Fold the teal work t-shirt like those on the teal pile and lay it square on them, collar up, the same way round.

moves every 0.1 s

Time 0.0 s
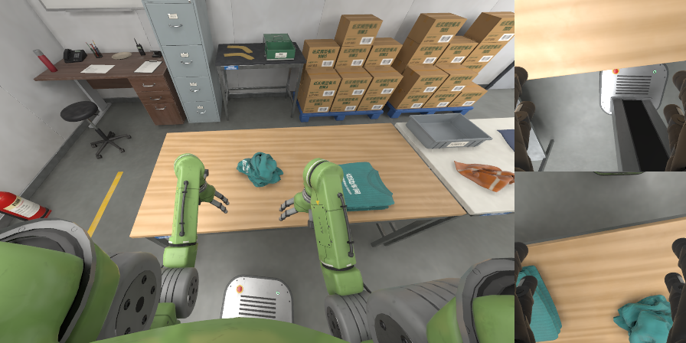C554 R540652310500600500400500509126t518426647i518574647m482574647r482426647e549617239 L449664326500600500600500491126t518574647i518426647m482426647r482574647e451621252 E505553

R500500499 L500499499
Le500503501
R500499499 L500500499
hold
hold
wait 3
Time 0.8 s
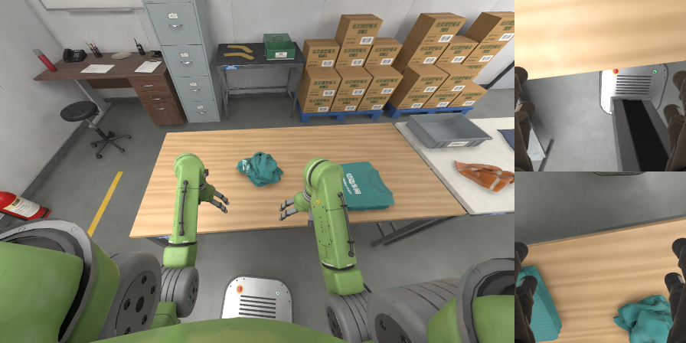C554 R540651311500600500400500509126t518426647i518574647m482574647r482426647e549616239 L449664326500600500600500491126t518574647i518426647m482426647r482574647e451621252 E505553

B502500501
B509500505
B521500513
B533501521
B543501526
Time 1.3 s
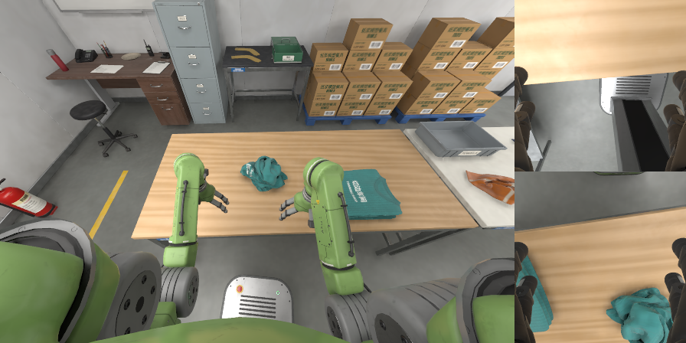C553 R540651312500600501400500509126t518426647i518574647m482574647r482426647e549617240 L449663328500600501600500491126t518574647i518426647m482426647r482574647e451622253 E505553

B549501529
B550501530
B546501528
B538501523
B528501517
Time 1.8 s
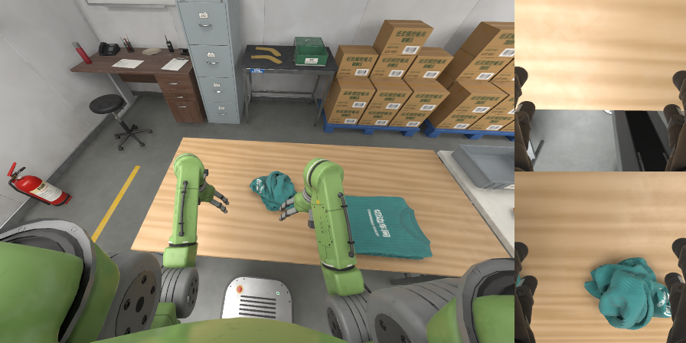C554 R540651309500600499400500509126t518426647i518574647m482574647r482426647e549616235 L449664325500600500600500491126t518574647i518426647m482426647r482574647e451621248 E505553

B516501510
hold
hold
hold
hold
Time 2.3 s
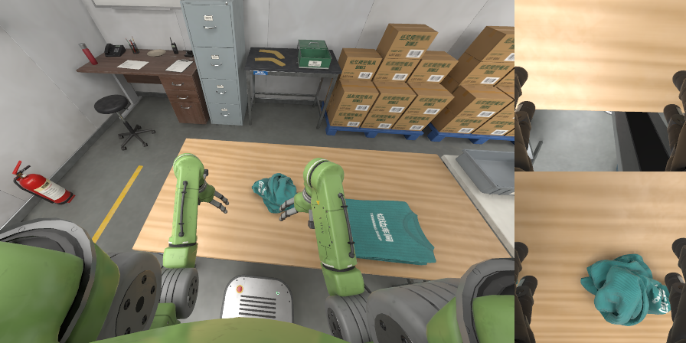C554 R540651311500600500400500509126t518426647i518574647m482574647r482426647e550616240 L449663327500600500600500491126t518574647i518426647m482426647r482574647e451621253 E505553

hold
hold
hold
hold
hold
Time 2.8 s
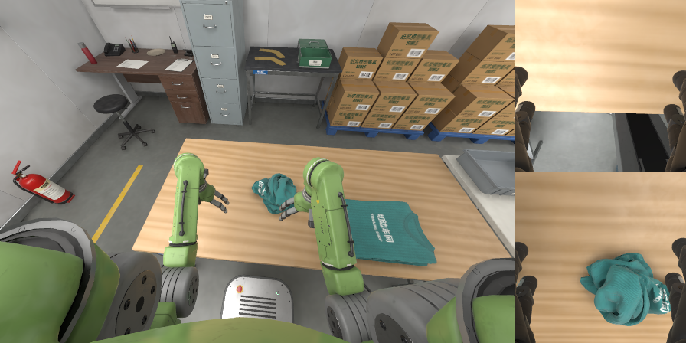C554 R540651310500600500400500509126t518426647i518574647m482574647r482426647e549616239 L449664326500600500600500491126t518574647i518426647m482426647r482574647e451621252 E505553

R500499500t500501500i500499500m500499500r500501500
R499500504500499500500t500502500i500498500m500498500r500502500
R498501509500498500500t500505501i500493502m500493502r500507502
R497502513500497500500t500502500i500499500m500499500r500501500
R496504518500495500500t500503501i500495502m500495502r500505502
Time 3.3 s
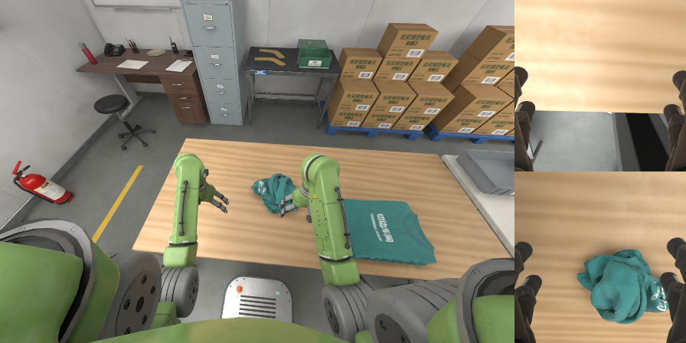C554 R539652315500600500400500505124t518430647i518570648m482570648r482430648e549616243 L449664326500600500600500491126t518574647i518426647m482426647r482574647e451621252 E505553

R495505521500494500500t500512503i500482504m500482504r500518504
R495505522501494500500t500503499i500498499m500498499r500502499
R496507522501494500500t500501498r500498497
R495509521501494501500t500498498i500506497m500506497r500494497
R496510521501494500500t500502499i500500498m500500498r500500498e497503519
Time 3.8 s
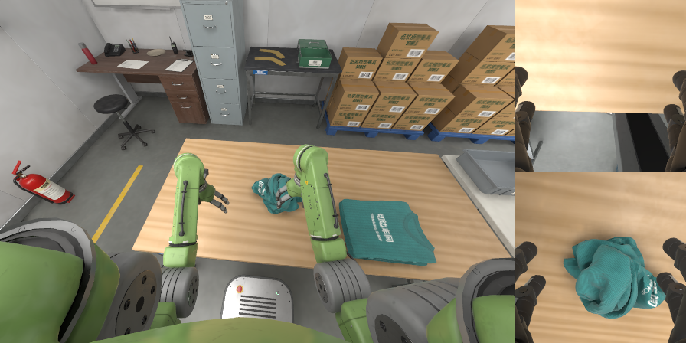C554 R537657328500600499400500493114t518435647i518565647m482565647r482435647e547619255 L449664326500600500600500491126t518574647i518426647m482426647r482574647e451621252 E505553

R496511520501494500500t500505500i500497499m500497499r500503499e497500517
R496513519501493500500t500506500i500495500m500495500r500506500e498500515
R496515518501492500500i500496500m500496500r500505500e498502514
R496516516501492501500t500505500i500493500m500493500r500507500
R497518514501493501500t500508500i500490500m500490500r500505500
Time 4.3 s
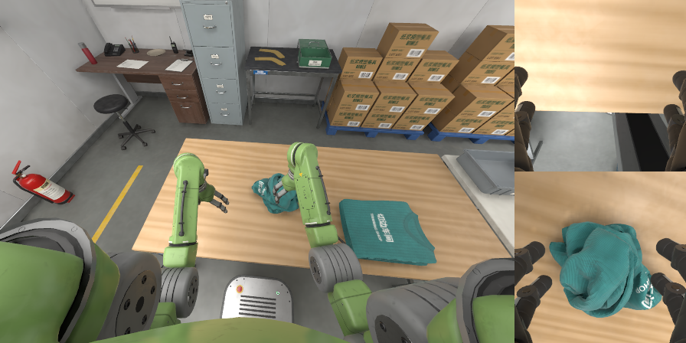C554 R534665338500600499402500479098t518443647i518558647m482558647r482443647e546619264 L449663326500600500600500491126t518574647i518426647m482426647r482574647e451621252 E505553

R498519512501493500500t500508500i500489500m500489500r500507500
R498521510t500507500i500495500m500495500
R498523508t500505500i500495500m500495500r500507500
R499523505t500505500i500495500m500495500
R500522503t500506500r500505500
